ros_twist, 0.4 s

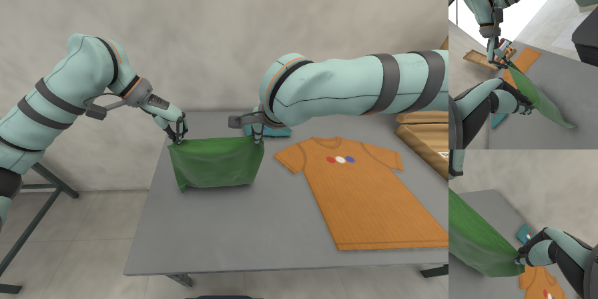R 489 -79 226, 0 0 -100, 100 0 0, 0, tips 12 34 106, 18 42 105, 3 41 105. L 488 122 225, 0 0 -100, -4 100 0, 0, tips 11 -37 105, 19 -46 106, 3 -41 105. Base. Head 0 35. Camera 183 0 508, 69 0 -72, 0 -100 0

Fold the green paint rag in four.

right_twist: {linear: {x: -0.054, y: 0.000, z: -0.051}, angular: {x: 0.00, y: 0.00, z: 0.00}}
right_gripper: {position: 0.000}
right_thumb: {thumb_x: 0.000, thumb_y: 0.000, thumb_z: 0.000}
right_index: {index_x: 0.000, index_y: 0.000, index_z: 0.000}
right_middle: {middle_x: 0.000, middle_y: 0.000, middle_z: 0.000}
left_twist: {linear: {x: -0.054, y: 0.000, z: -0.051}, angular: {x: 0.00, y: 0.00, z: 0.00}}
left_gripper: {position: 0.000}
left_thumb: {thumb_x: 0.000, thumb_y: 0.000, thumb_z: 0.000}
left_index: {index_x: 0.000, index_y: 0.000, index_z: 0.000}
left_middle: {middle_x: 0.000, middle_y: 0.000, middle_z: 0.000}
cmd_vel: {linear: {x: 0.000, y: 0.000}, angular: {z: 0.000}}
head: {pan: 0.00, tilt: 0.00}
